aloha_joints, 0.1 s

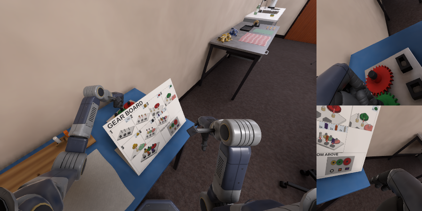R joints -9 17 6 135 -4 -115 0, 384 -183 1011, 0 0 -100, 100 0 0, 96, tips 15 -12 123, 21 106 124, 4 106 125, -13 107 122, -28 104 102. L joints 28 47 -32 67 35 -70 -17, 642 237 921, 2 -1 -100, -94 34 -3, 0, tips 21 -44 80, 18 -44 123, 6 -44 75, -10 -40 66, -22 -38 59. Torso joints 615. Base. Head 0 46. Camera 108 -1 1478, 70 0 -72, 0 -100 0
[0.486, 0.812, -0.560, 1.170, 0.611, -1.229, -0.296, 0.00, 0.021, -0.044, 0.080, 0.018, -0.044, 0.123, 0.006, -0.044, 0.075, -0.010, -0.040, 0.066, -0.022, -0.038, 0.059, -0.162, 0.303, 0.103, 2.353, -0.070, -2.008, 0.003, 1.00, 0.015, -0.012, 0.123, 0.021, 0.106, 0.124, 0.004, 0.106, 0.125, -0.013, 0.107, 0.122, -0.028, 0.104, 0.102, 0.615, 0.000, 0.000, 0.000, 0.002, 0.799]

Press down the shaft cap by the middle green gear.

[0.483, 0.810, -0.564, 1.165, 0.604, -1.248, -0.291, 0.00, 0.022, -0.045, 0.080, 0.015, -0.061, 0.128, 0.007, -0.044, 0.075, -0.010, -0.040, 0.067, -0.022, -0.038, 0.059, -0.162, 0.311, 0.102, 2.348, -0.071, -2.012, 0.003, 1.00, 0.015, -0.012, 0.123, 0.021, 0.106, 0.124, 0.004, 0.106, 0.125, -0.013, 0.107, 0.122, -0.028, 0.104, 0.102, 0.614, 0.000, 0.000, 0.000, 0.003, 0.799]
